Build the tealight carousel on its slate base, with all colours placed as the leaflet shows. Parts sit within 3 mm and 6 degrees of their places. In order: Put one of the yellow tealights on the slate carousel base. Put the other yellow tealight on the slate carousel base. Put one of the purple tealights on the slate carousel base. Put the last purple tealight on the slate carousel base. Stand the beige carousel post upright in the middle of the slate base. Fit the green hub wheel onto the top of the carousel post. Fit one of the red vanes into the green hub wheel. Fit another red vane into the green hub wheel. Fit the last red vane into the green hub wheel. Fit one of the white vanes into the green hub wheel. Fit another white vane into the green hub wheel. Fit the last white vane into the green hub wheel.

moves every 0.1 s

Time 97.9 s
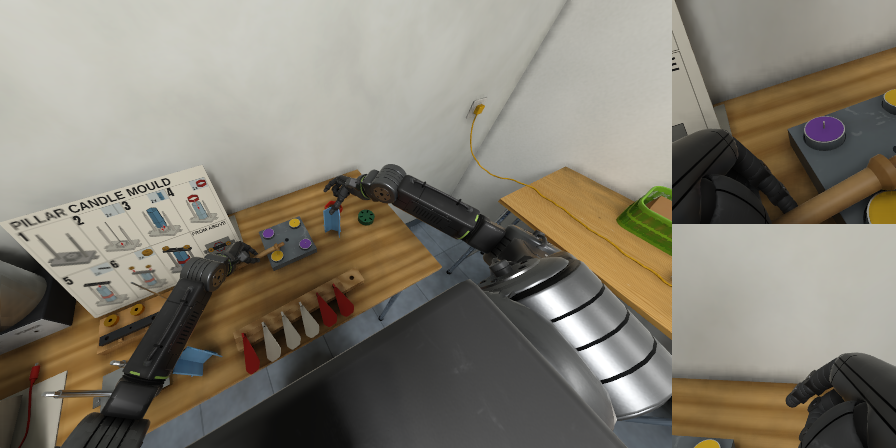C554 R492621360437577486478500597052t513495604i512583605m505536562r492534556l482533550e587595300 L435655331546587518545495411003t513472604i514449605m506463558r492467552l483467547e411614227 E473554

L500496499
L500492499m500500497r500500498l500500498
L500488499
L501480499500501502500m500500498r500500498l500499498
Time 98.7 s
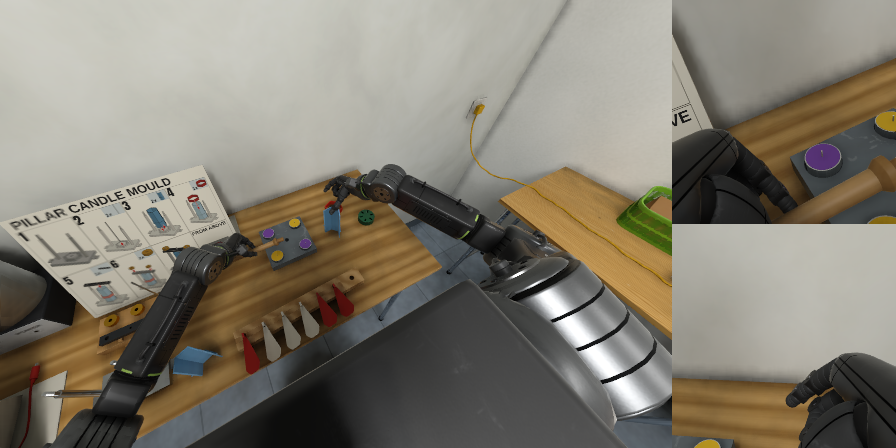C554 R492621360437577486478500597052t513495604i512583605m505536562r492534556l482533550e587595300 L436644331538591518541501409003t513472604i514449605m506462553r492466548l482466544e409612229 E473554

L507483502506511521500
L508485502506512522500
L508486503506512522500
L509487503506512522500
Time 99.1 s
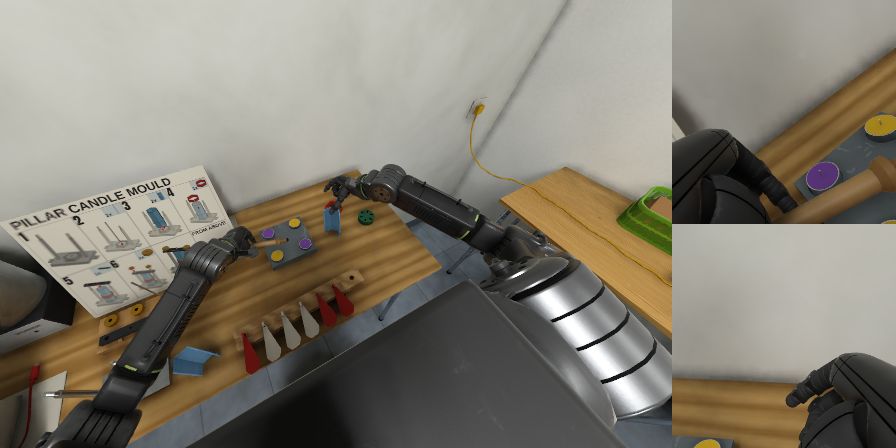C554 R492621360437577486478500597052t513495604i512583605m505536562r492534556l482533550e587595300 L437639332518596520527515405003t513472604i514449605m506462553r492466548l482466544e408611231 E473554

L509487503506512522500
L509487503506512522500
L509488503506512522500t502488496r500499499l500499499
L510489503506512522500e497494511
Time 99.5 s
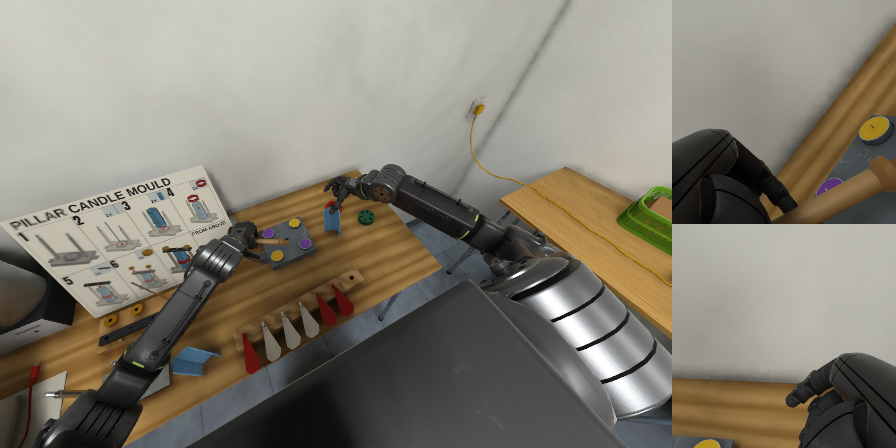C554 R492621360437577486478500597052t513495604i512583605m505536562r492534556l482533550e587595300 L440635334496597526508526404003t513472604i514449605m506462553r492466548l482466544e408610234 E473554

L510490503506512522500e497494511
L511490503506512522500e498494511
L511491503506511522500r499499500
L511491504506512522500
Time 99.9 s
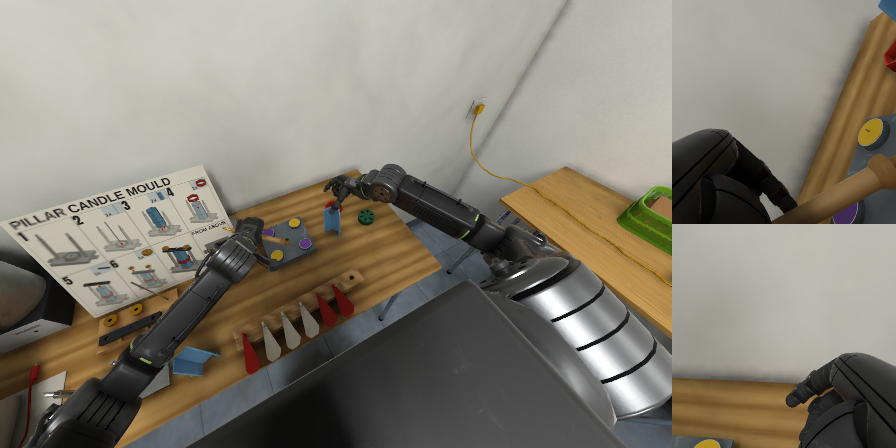C554 R492621360437577486478500597052t513495604i512583605m505536562r492534556l482533550e587595300 L443632336476591534488532406003t513472604i514449605m506462553r492465547l482465543e407608237 E473554

L511492504505512522500
L511492504505512522500
L511493504506512522500
L511493504506512522500
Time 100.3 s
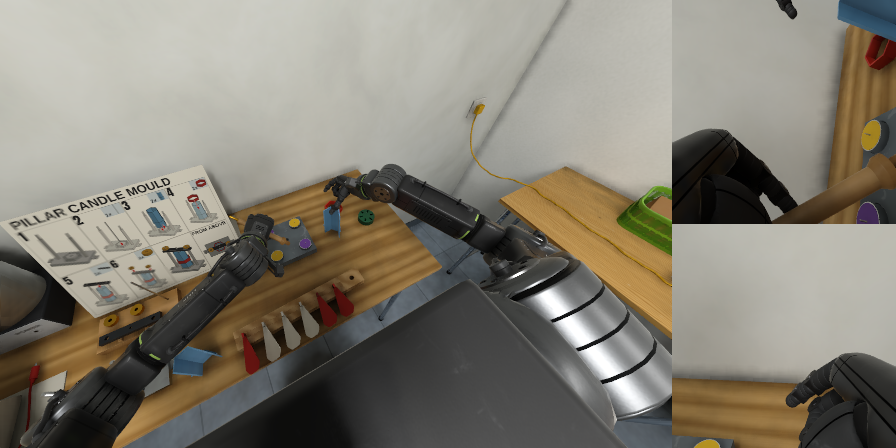C554 R492621360437577486478500597052t513495604i512583605m505536562r492534556l482533550e587595300 L446629338459580543467532411003t513472604i514449605m506462553r491464547l482465543e407606240 E473554

L511493504506512522500
L511494504506511522500
L511495504506511522500
L511495505506512522500
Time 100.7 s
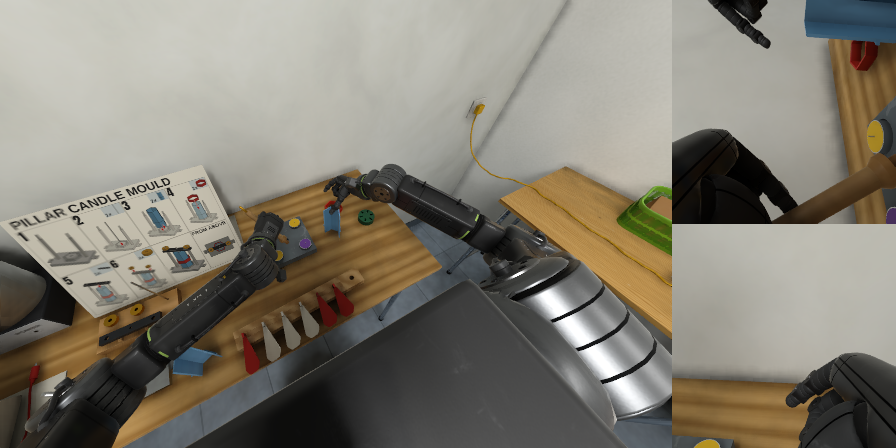C554 R492621360437577486478500597052t513495604i512583605m505536562r492534556l482533550e587595300 L449627340447565554449527418003t513472604i514449605m506462553r491464547l482465543e408605243 E473554

L511495505506512522500e498491511
L511495505506512522500
L511496505506512521500
L512497505505512521500
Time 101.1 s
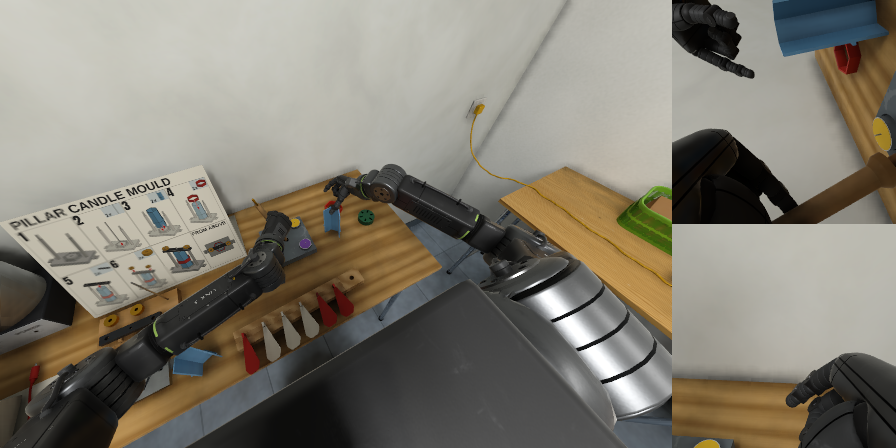C554 R492621360437577486478500597052t513495604i512583605m505536562r492534556l482533550e587595300 L453625342441547566433517428003t513472604i514449605m506462553r491464547l482465543e407602246 E473554

L513500506505512522500
L513505506505510519500
L510512505504507513500
L507515503
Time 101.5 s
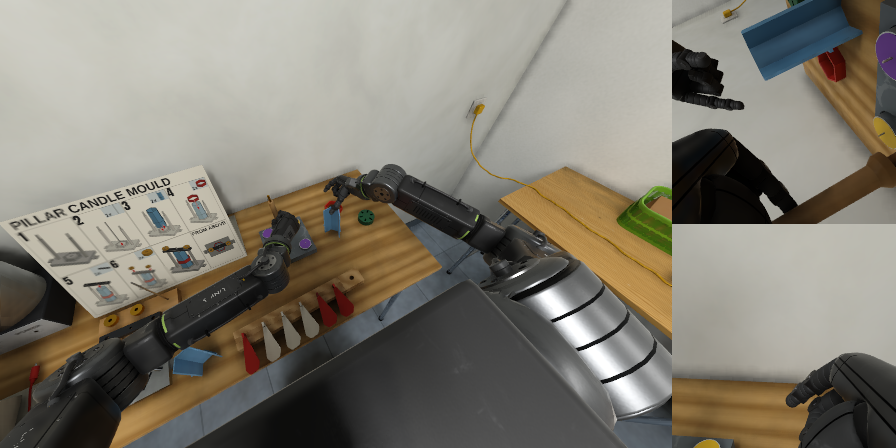C554 R492621360437577486478500597052t513495604i512583605m505536562r492534556l482533550e587595300 L457626345441530575423504437003t513472604i514449605m506462553r491464547l482465543e409602249 E473554

L503513501
L501508500
hold
hold
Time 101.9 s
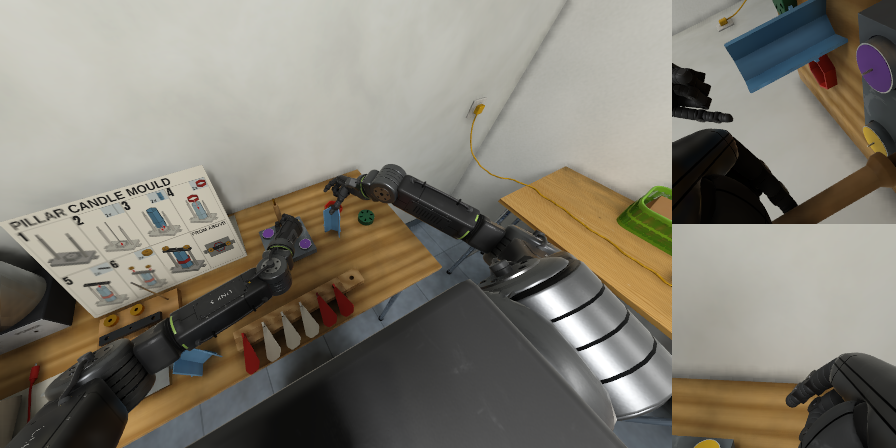C554 R492621360437577486478500597052t513495604i512583605m505536562r492534556l482533550e587595300 L458630346441529576422503438003t513472604i514449605m506462553r491464547l482465543e411603249 E473554

hold
hold
L499502499500500501500
L498504499500500502500
L498506499
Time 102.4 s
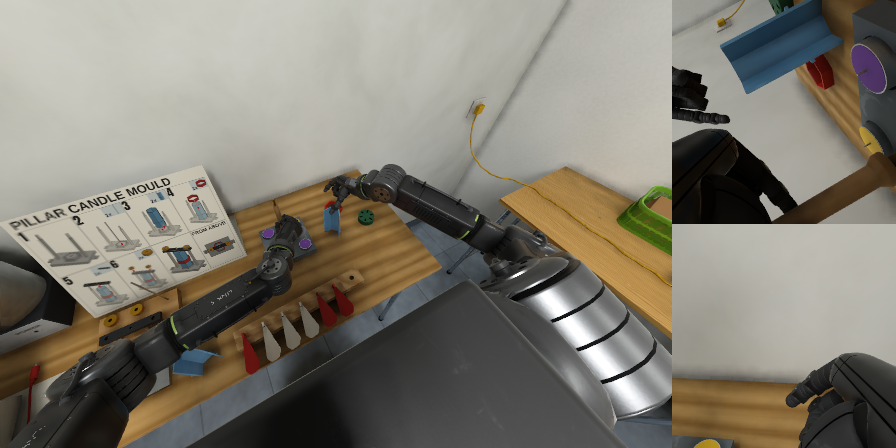C554 R492621360437577485478500597052t513495604i512583605m505536562r492534556l482533550e587595300 L457630346441528576422502438003t513472604i514449605m506462553r491464547l482465543e411603249 E473554

L499506499
L500505499
L500504499
L500503499
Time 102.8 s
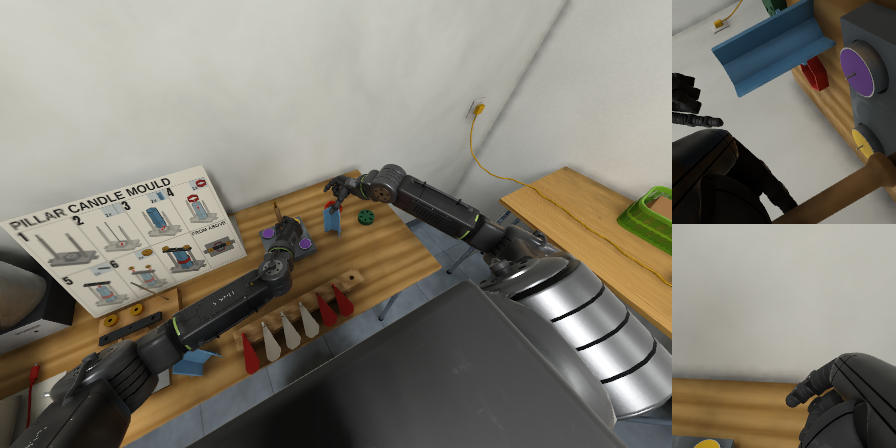C554 R492621360437577485478500597052t513495604i512583605m505536562r492534556l482533550e587595300 L457632346441528576422502438003t513472604i514449605m506462553r491464547l482465543e411604248 E473554

L499504499
L500504498
L500504498
hold
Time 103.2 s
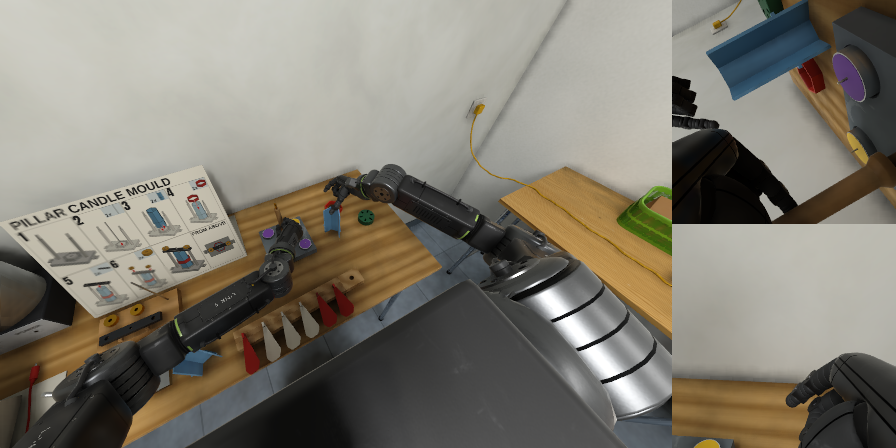C554 R492621360437577485478500597052t513495604i512583605m505536562r492534556l482533550e587595300 L457634346441528576422502438003t513472604i514449605m506462553r491464547l482465543e412604248 E473554

hold
L499499499
L499499499
Lt502489497
hold
L500501499
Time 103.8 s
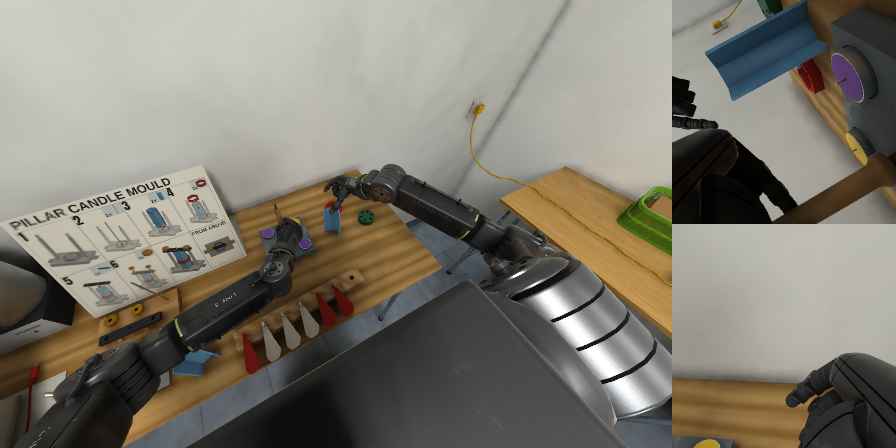C554 R492621360437577485478500597052t513495604i512583605m505536562r492534556l482533550e587595300 L457634346441528576422502438004t514472605i514449605m506462553r491464547l482465543e412604248 E473554

L500504499
L500506499
L499508499
L499508499
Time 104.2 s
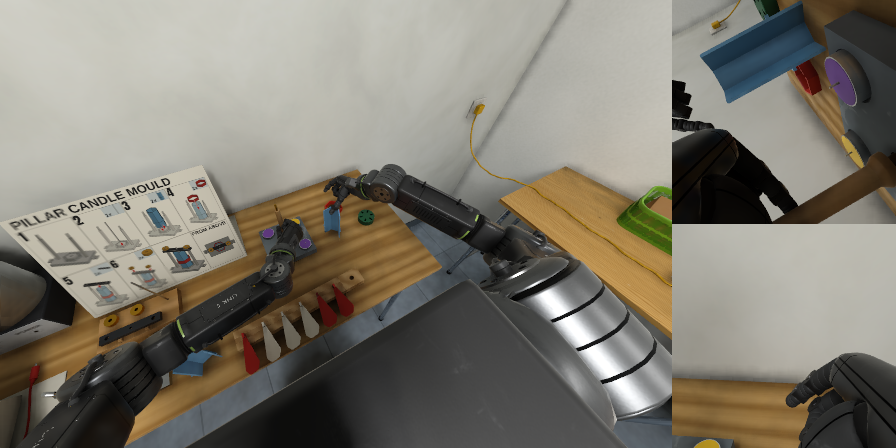C554 R492621360437577485478500597052t513495604i512583605m505536562r492534556l482533550e587595300 L457636346441528576422502438004t514472605i514449605m506462553r491464547l482465543e413605248 E473554

L500507498
L500504498
hold
Lt501494498i500506498
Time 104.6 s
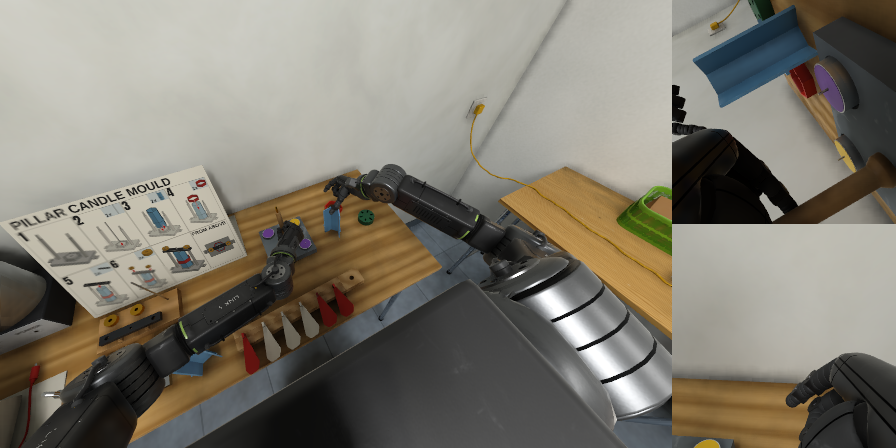C554 R492621360437577486478500597052t513495604i512583605m505536562r492534556l482533550e587595300 L457638346441528576422502438004t513472605i513449605m506462553r491464547l482465543e413606247 E473554

R499499499 Lt501500500i500501500
Lt500501500i500499500
Lt501502500i501498500
Li500498500
Lt501503500i500497500
Lt500507500i500493500m500501504r500500502l500500502
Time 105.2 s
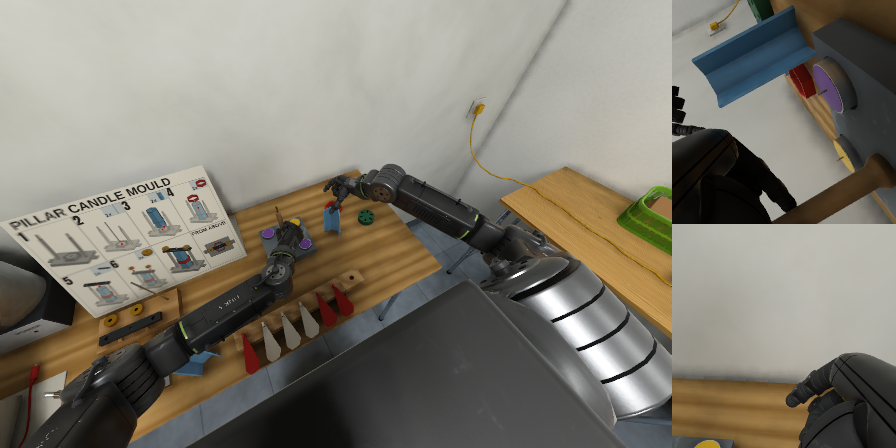C554 R492621360437577485478500597052t513495604i512583605m505536562r492534556l482533550e586595300 L457638346441528576422502438009t514475605i513445606m506462553r491464547l482465543e413606247 E473554

Lt499506500i499495500m500502506r500501503l500501503
Lm500501507r500501506l500501505
Lm499500505r500501505
Li500499500m499500504r500500503
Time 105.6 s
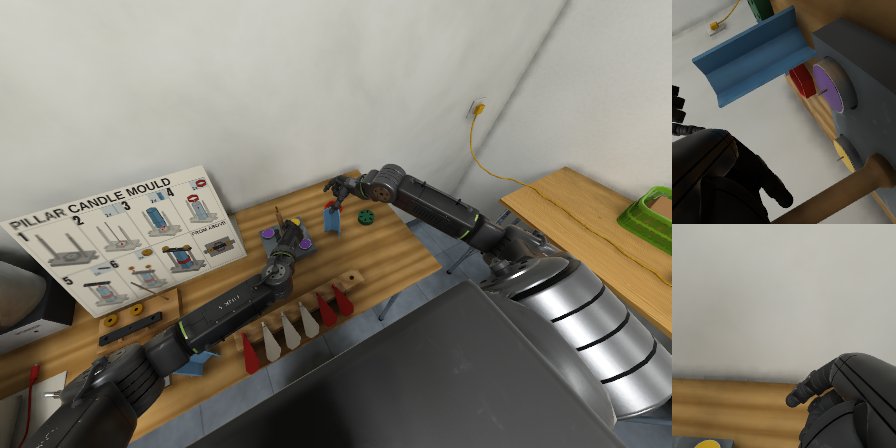C554 R492621360437577485478500597052t513495604i512583605m505536562r492534556l482533550e586595300 L457638346441528576422502438016t513480605i513441606m505464560r491466553l481466548e413606247 E473554

Lm500500502r500500502l500500501
Lm500500502l501500501
hold
Lr500500501
Ll500500501
hold
Lr500501501
L500499498l500501501
R503500500 L503498495e499498502
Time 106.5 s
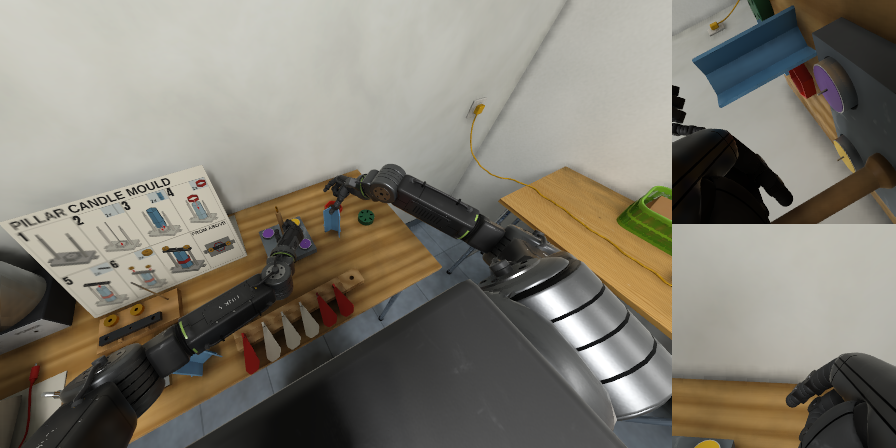C554 R492621360437577485478500597052t513495604i512583605m505536562r492534556l482533550e586595300 L457638346441528576422502438016t513481605i513440606m505464562r491466556l482467550e413606247 E473554

R508502503 L507496489
R519506508500498500500 L515490479500499499500
R531511514500495500500 L519483470499499497500
R544516520500492500500 L512473471497497491500
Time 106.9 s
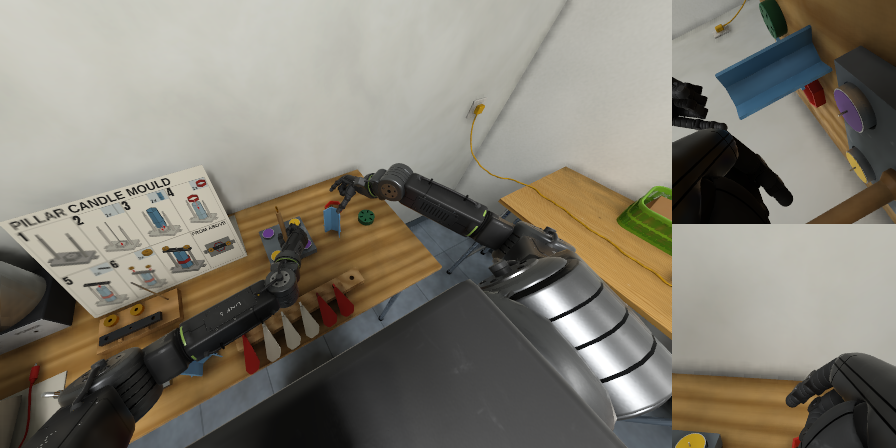C554 R499623363438576483474500597052t513495604i512583605m505536562r492534556l482533550e590592300 L462635339441529575422503437016t513481605i513440606m505464562r491467556l482467550e413606246 E473554

R554521525500490500500 L498466478495494485500
R559524528500490500500 L483466486494492480500e481492492
R560527529501489500500 L474471489493491477500e478490490
R558531528501489500500 L469475490493491476500e476489488
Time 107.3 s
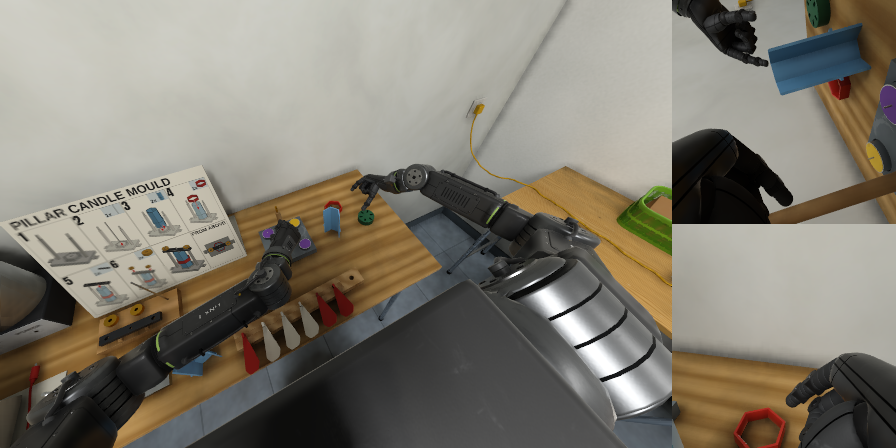C554 R518632372440576476463501593052t513495604i512583605m505536562r492534556l482533550e594586300 L457625334444548567430515431016t513481605i513440606m505464562r491467556l482467550e407605243 E473554

R553535525501488500500 L468477490493491477500e477490486
R542538518501490500500 L468478489494491477500e477489485
R528538512501492500500 L467479489494491477500
R514530505 L467480488493491477500
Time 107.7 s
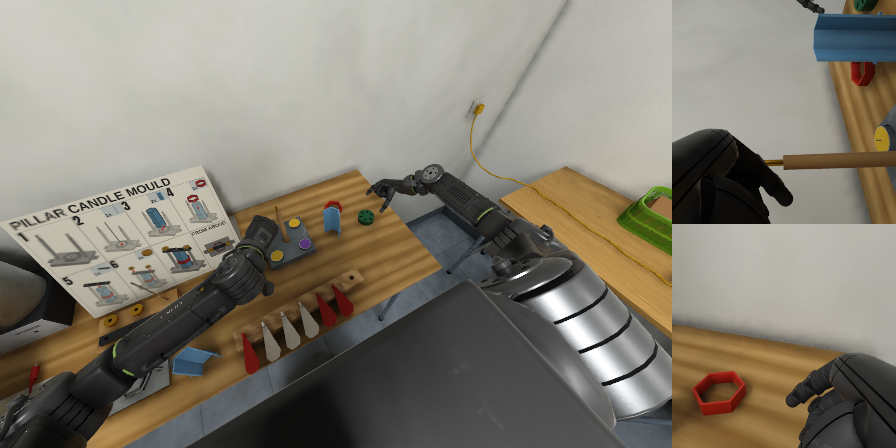C554 R531644379443576470453500588052t513495604i512583605m505536562r492534556l482533550e587592302 L447619331452566558442526423016t513481605i513440606m505464562r491467556l482467550e400601237 E473554

R504520501 L466481488493491477500
R500510498500499499500 L466481488493491477500
L466481488493491477500
L467481488493491477500
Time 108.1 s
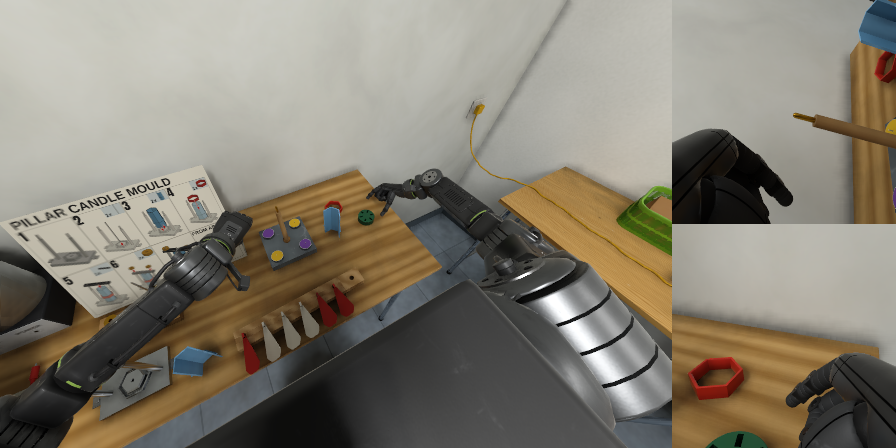C554 R532648379443576469452500588052t513495604i512583605m505536562r492534556l482533550e584595303 L437613327467581548458533415016t513481605i513440606m505464562r491467556l482467550e392597231 E473554

L466482488493491477500
L466482488493491477500
L465482488493491477500
L465482488493491477500
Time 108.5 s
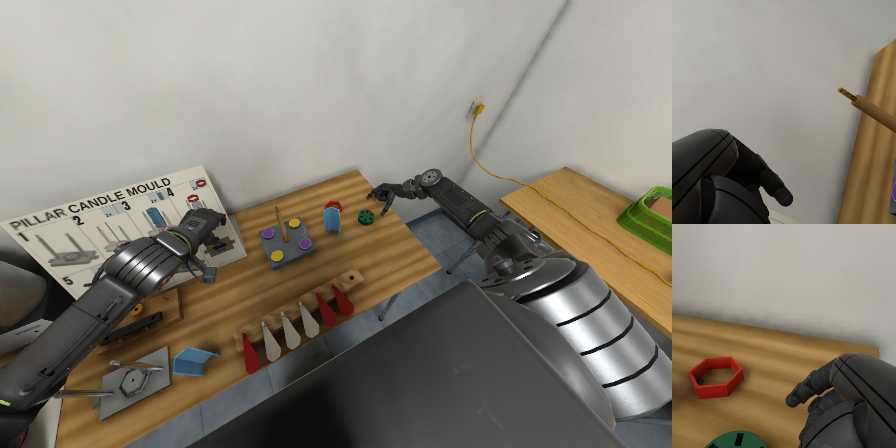C554 R532648379443576469452500588052t513495604i512583605m505536562r492534556l482533550e584595303 L426608323485591538476534409016t513481605i513440606m505464562r491467556l482467550e386591225 E473554

L465482488493491477500
L466483488493491477500
L466483488493491477500
L466483487493491477500
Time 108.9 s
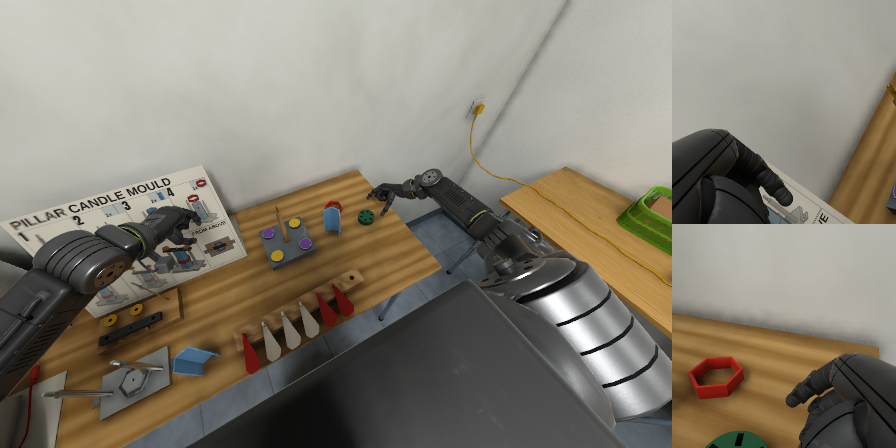C554 R532648379443576469452500588052t513495604i512583605m505536562r492534556l482533550e584595303 L416603319507595530494530405016t513481605i513440606m505464562r491467556l482467550e381585218 E473554

L465483487493491477500e488478480
L465484487493491477500e489479480
L465484487493491477500
L465484487493491477500
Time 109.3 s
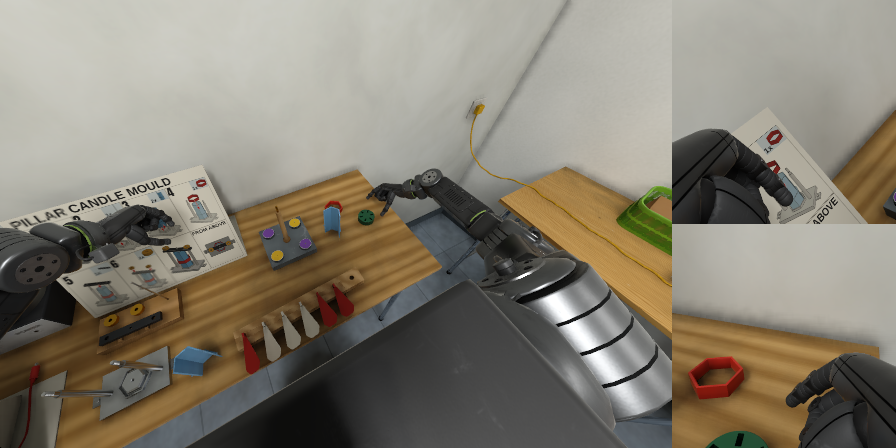C554 R532648379443576469452500588052t513495604i512583605m505536562r492534556l482533550e584595303 L405598315529593524511522403016t513481605i513440606m505464562r491467556l482467550e377578211 E473554

L465484487493491477500
L462483486494492477500
L460482485494492479500
L464483486496494484500
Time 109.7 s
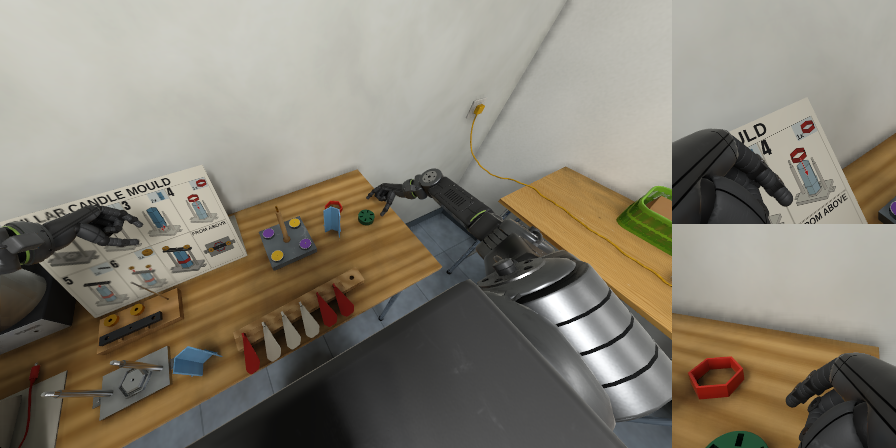C554 R532648379443576469452500588052t513495604i512583605m505536562r492534556l482533550e584595303 L394592311549584521524510404016t513481605i513440606m505464562r491467556l482467550e376573205 E473554

L472486488
L483491492499499496500
hold
hold
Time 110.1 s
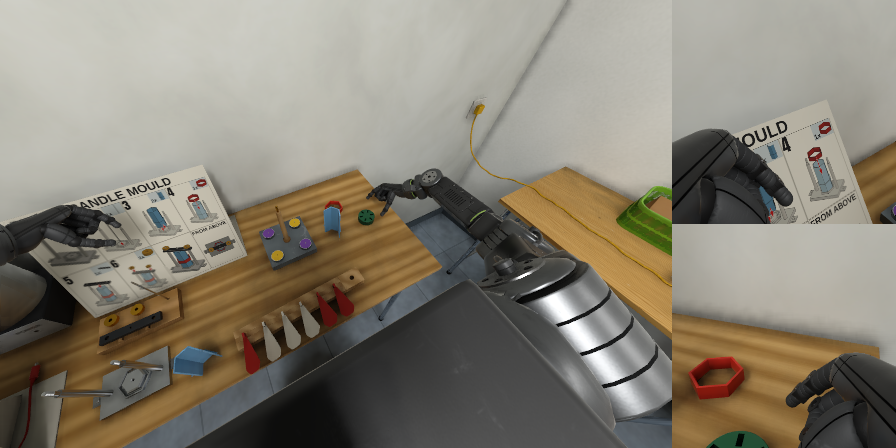C554 R532648379444576469452500588052t513495604i512583605m505536562r492534556l482533550e584595303 L388589308554582521527507404016t513481605i513440606m505464562r491467556l482467550e375571203 E473554

hold
hold
R498502497
R495506495
R490514491
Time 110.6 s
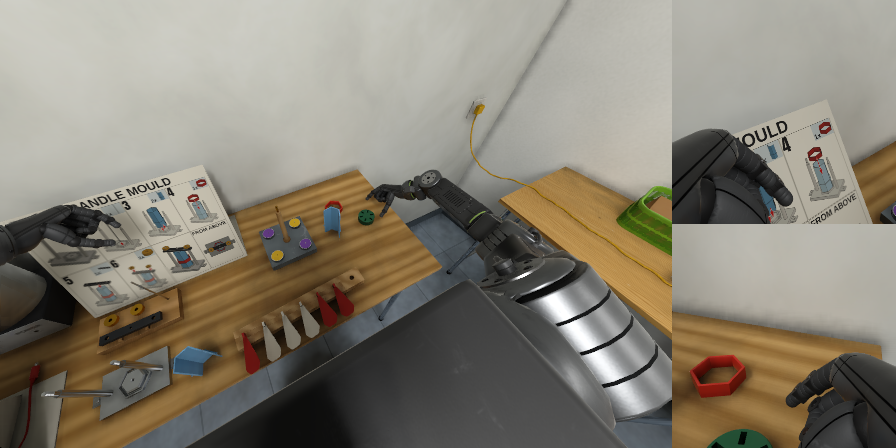C554 R531649378444577469452500588052t513495604i512583605m505536562r492534556l482533550e584595303 L388589308553582521527507404016t513481605i513440606m505464562r491467556l482467550e375571203 E473554

R487520489
R485521488
R487519490t500504500i500496500
R490513492t500506500i500494500
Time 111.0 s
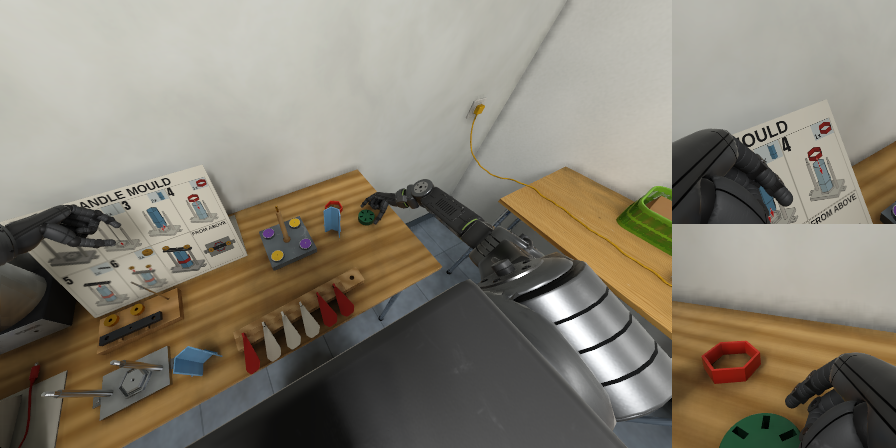C554 R527656375443576469452500588048t513497604i512581605m505536562r492534556l482533550e582599301 L388589308553582521527507404016t513481605i513440606m505464562r491467556l482467550e375571203 E473554

R493509495
Rt500505500i500495500
Rt500505500i500494500
R500500499t500505500i500494500
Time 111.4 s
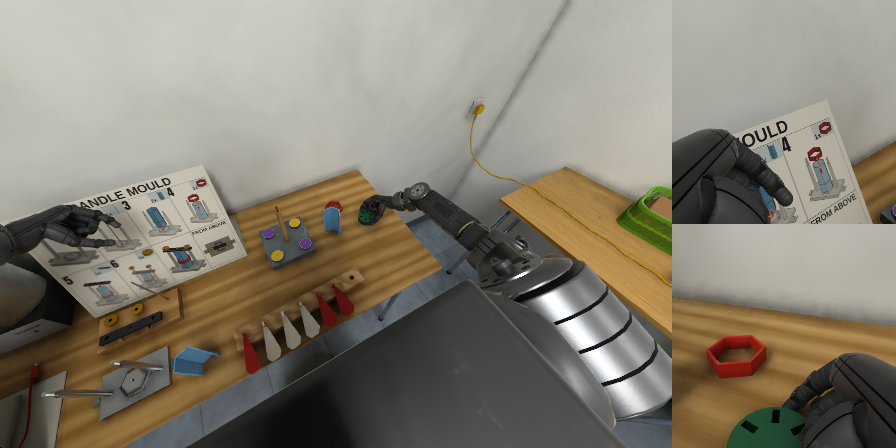C554 R526658374444577469452500588039t513504604i512573605m505536562r492534556l482533550e581600301 L388589308553582521527507404016t513481605i513440606m505464562r491467556l482467550e375571203 E473554

Rt500505500i500494500
Rt500501500i500498500
Rt500506500i501493500m500500499r500500499l500500499
Rt500510500i501489500m500500497r500500497l500500498
Rt500512500i501487500l501500498
Rt501514499i501486499m500500497l501500498
Rm500500497r500500498l501501498
R500497499t501512500i501488499r500500498l500500498
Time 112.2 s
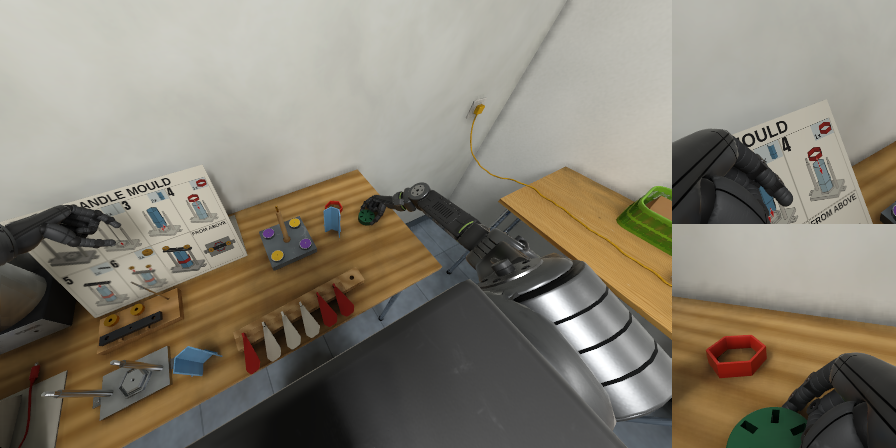C554 R526658374444577469452500588036t513505604i513571605m505536558r492534552l483533547e581600301 L388589308553582521527507404016t513481605i513440606m505464562r491467556l482467550e375571203 E473554

R500493499m500500497r500500498l500500498
R498481498t500511500i500489499r500500498l500500498
R496465497m500500498r500500498
R490450495i501490500m500500498r500500498l500501498
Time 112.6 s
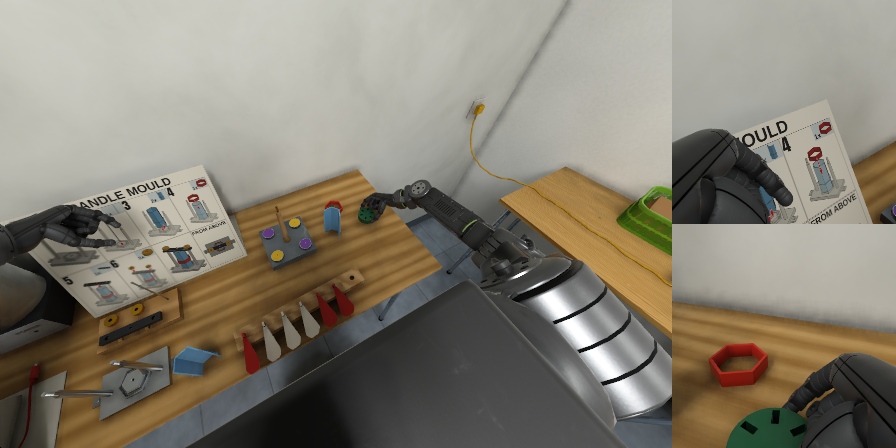C554 R525653374444577469452500588036t513505604i512571605m505536555r492534550l482533545e584598300 L388589308553582521527507404016t513481605i513440606m505464562r491467556l482467550e375571203 E473554

R482441492t501511500r500501498
R471439488m500501498
R462441485500500501500l500501499
R454446483500501501500m500501499r499501499
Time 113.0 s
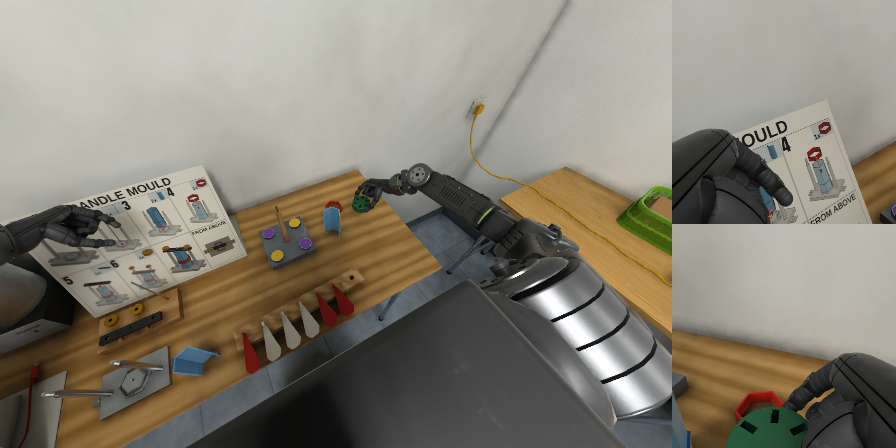C554 R517634371444577470452500588037t513505605i513571606m505537553r492535548l482534543e591590301 L388589308553582521527507404016t513481605i513440606m505464562r491467556l482467550e375571203 E473554

R448451481
R444457479
R441461477
R440465477500501501500
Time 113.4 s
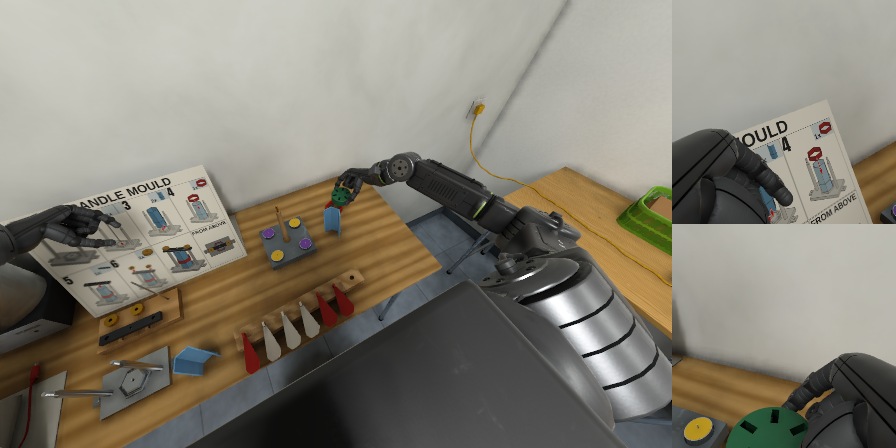C554 R499620365444577470453500588037t513505605i513571606m505538553r491535547l482535543e589587305 L388589308553582521527507404016t513481605i513440606m505464562r491467556l482467550e375571203 E473554

R439466477
R439469477
R441472477
R450479481
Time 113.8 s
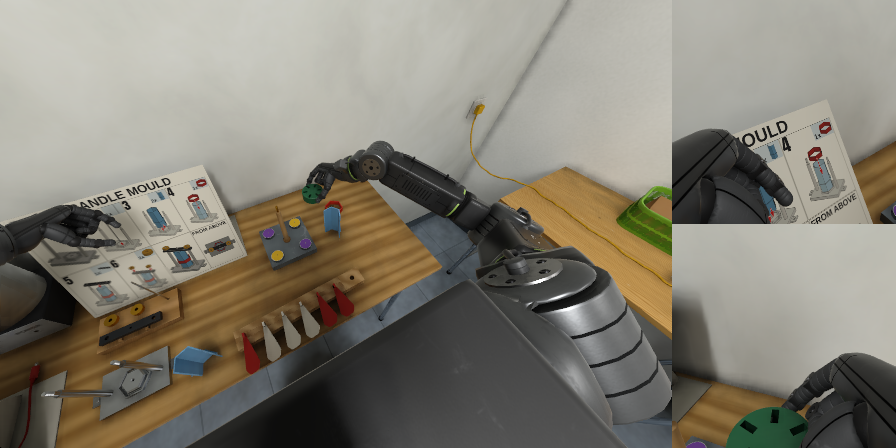C554 R479610358443577470454500589037t513505605i513571606m505538553r491535547l482535543e579591311 L388589308553582521527507404016t513481605i513440606m505464562r491467556l482467550e375571203 E473554

R465487486
R480495492
hold
hold
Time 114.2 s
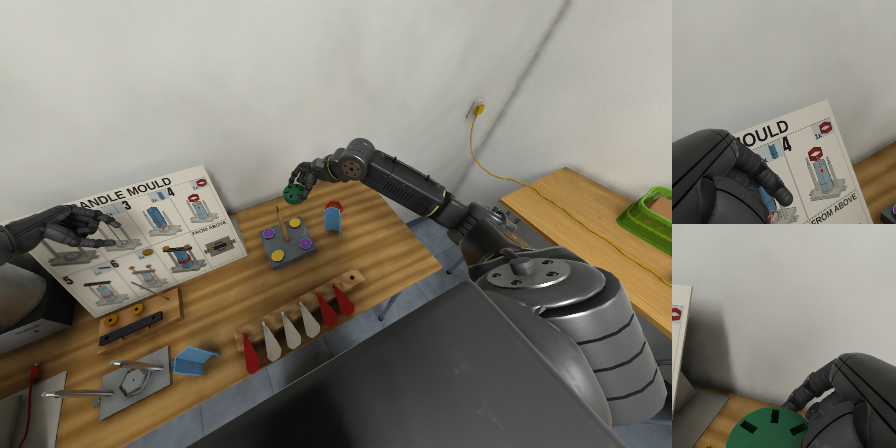C554 R470607354443577471454500589037t513505605i513571606m505538553r491535547l482535543e572594313 L388589308553582521527507404016t513481605i513440606m505464562r491467556l482467550e376571203 E473554

hold
hold
hold
R501499499
hold
R502499499
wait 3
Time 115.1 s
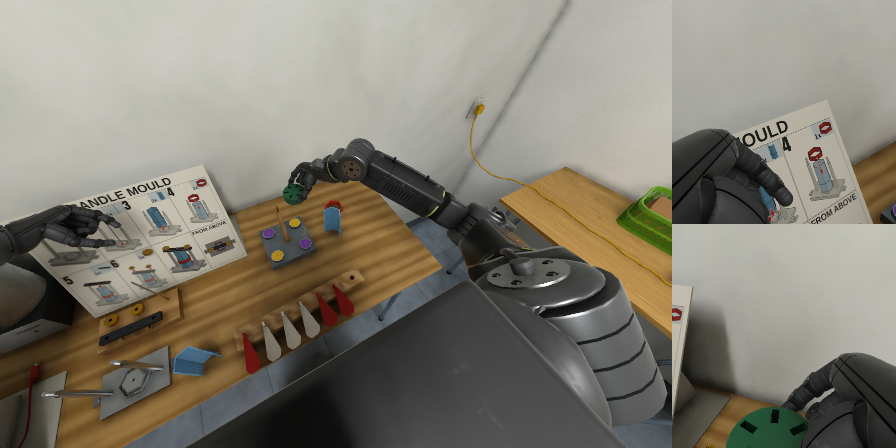C554 R470607354443576470454500589037t513505605i513571606m505538553r491535547l482535543e572594313 L388589308553582521527507404016t513481605i513440606m505464562r491467556l482467550e375571203 E473554

R497499497
R492499495
R481500489
R472500485
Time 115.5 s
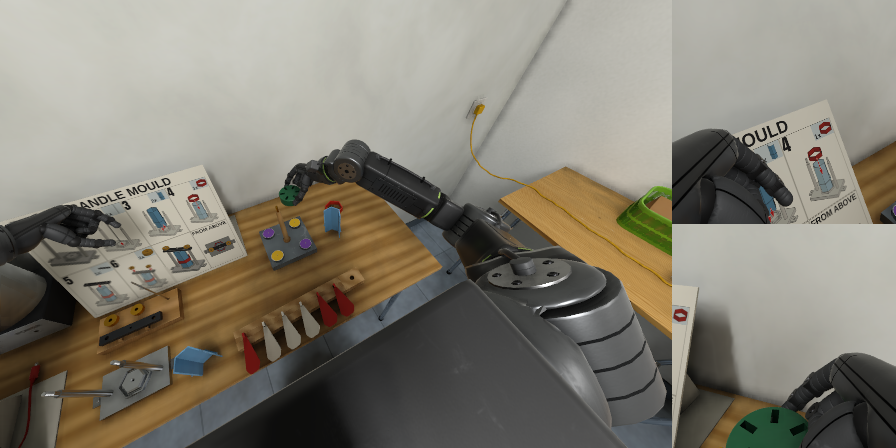C554 R466607352443576470454500589037t513505605i513571606m505538553r491535547l482535543e569594314 L388589308553582521527507404016t513481605i513440606m505464562r491467556l482467550e375571203 E473554

R469501483500501501500
R473501485
R483502490
R492502494
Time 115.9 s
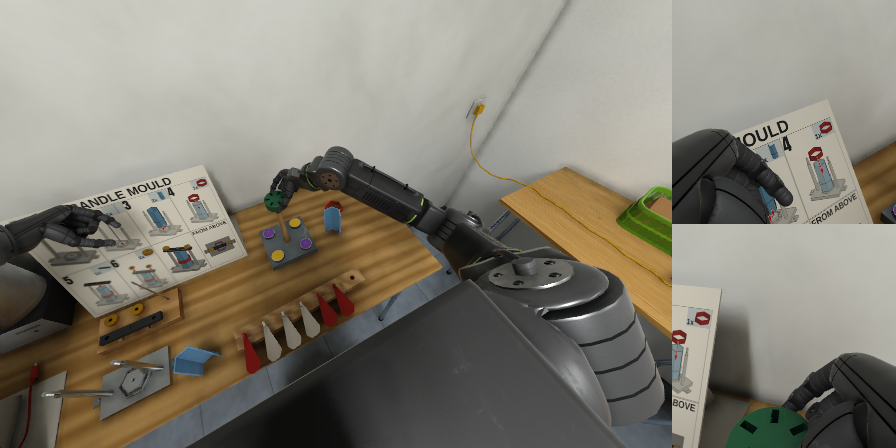C554 R458607348442576471455500589037t513505605i513571606m505538553r491535547l482535543e562598314 L388589308553582521527507404016t513481605i513440606m505464562r491467556l482467550e376571203 E473554

R498503498
R501503499e500498501
R501504500
R501503499
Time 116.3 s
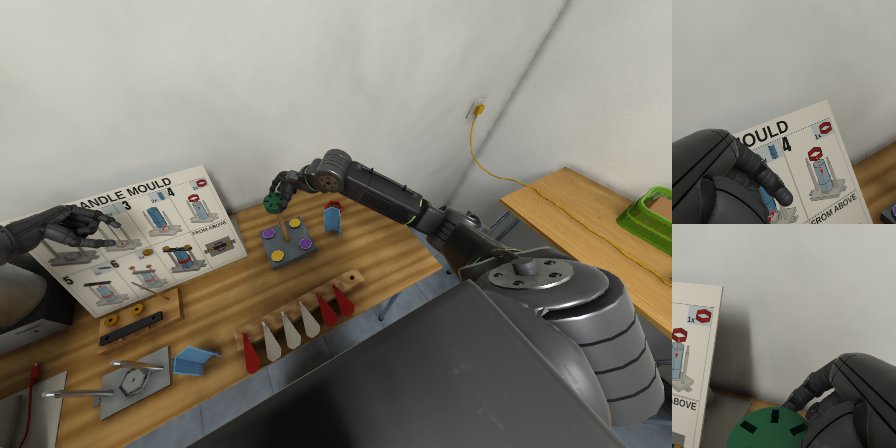C554 R458609348442576471455500589037t513505605i513571606m505538553r491535547l482535543e562598314 L388589308553582521527507404016t513481605i513440606m505464562r491467556l482467550e376571203 E473554

R501503499
R501503499
Rt502510500i500490499r500501499
R501502499
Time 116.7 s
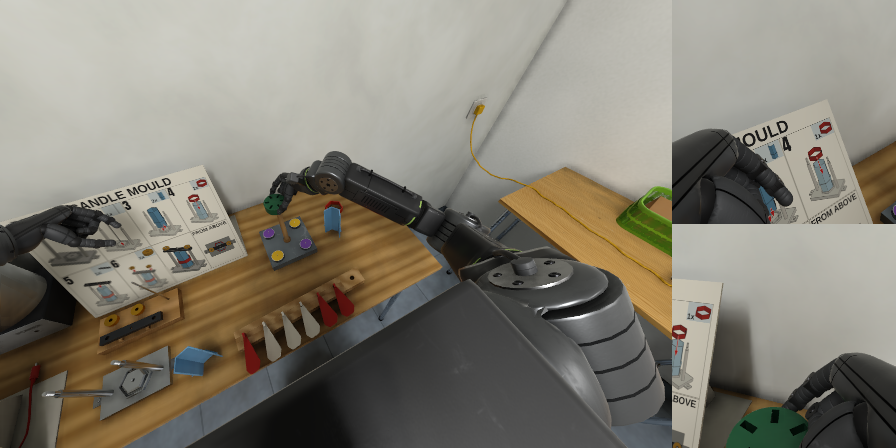C554 R458610348442576471455500589037t514505605i513571605m505538553r491536547l482535543e562598314 L388589308553582521527507404016t513481605i513440606m505464562r491467556l482467550e376571203 E473554

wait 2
R501500500
hold
Rt499510500
hold
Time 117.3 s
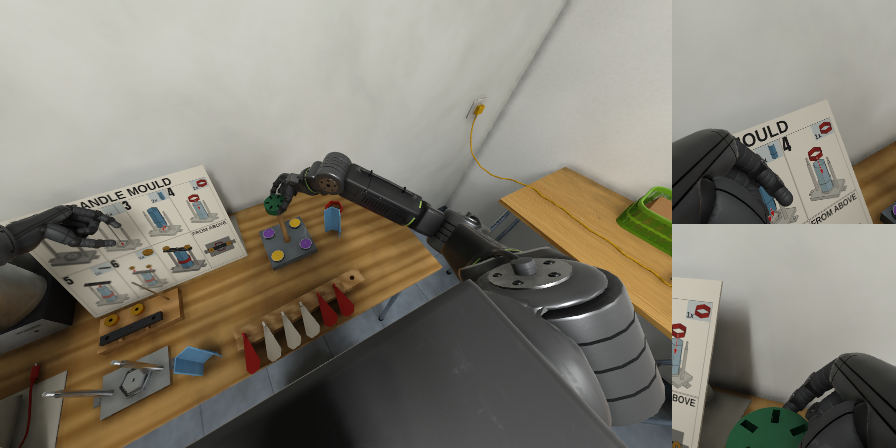C554 R458610348442576471455500589037t514505605i512571605m505538553r491536547l482535543e562599313 L388589308553582521527507404016t513481605i513440606m505464562r491467556l482467550e376571203 E473554

R501500499t499513499i501488499
R501503499t500514499
R501505499
R501507499i501487499
